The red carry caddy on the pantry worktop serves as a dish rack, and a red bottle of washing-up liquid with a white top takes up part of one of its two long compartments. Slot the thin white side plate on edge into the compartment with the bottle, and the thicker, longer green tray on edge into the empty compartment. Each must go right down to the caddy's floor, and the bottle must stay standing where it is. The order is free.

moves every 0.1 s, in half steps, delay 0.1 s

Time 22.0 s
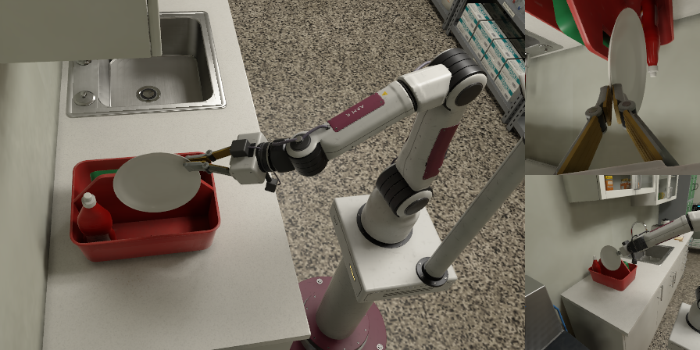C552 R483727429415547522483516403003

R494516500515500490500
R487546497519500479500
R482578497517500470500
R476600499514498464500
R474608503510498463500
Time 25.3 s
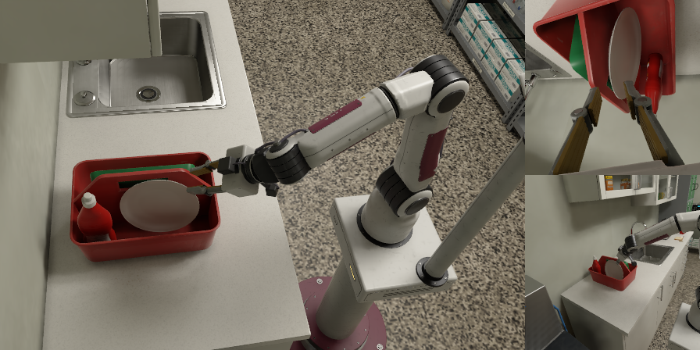C552 R487739427433568529493533406061

hold
hold
hold
R500498500
hold
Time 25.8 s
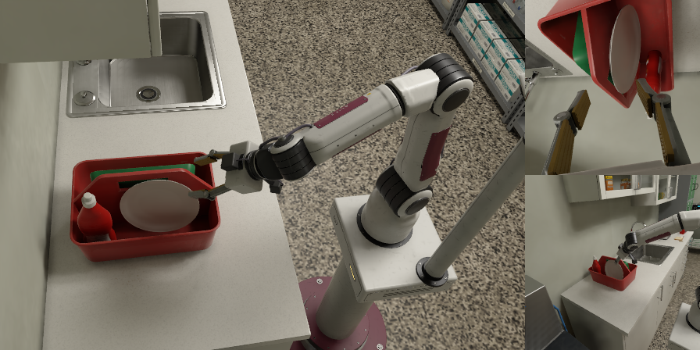C552 R488737427433568529493533406070

hold
hold
hold
hold
hold
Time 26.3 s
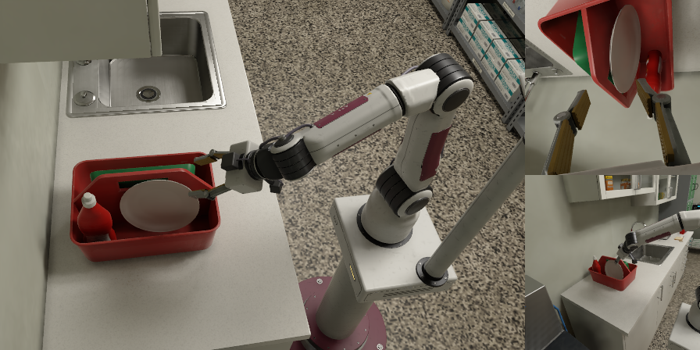C552 R488737427433568529493533406070

hold
